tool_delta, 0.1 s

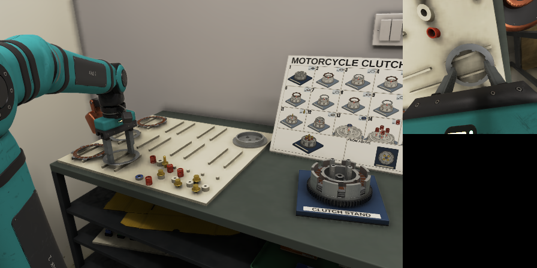R -262 417 925, 0 100 -1, -64 0 -77, 63. Camera 1312, -2 37 93, 100 6 0

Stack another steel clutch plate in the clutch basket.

R501499482500500500503
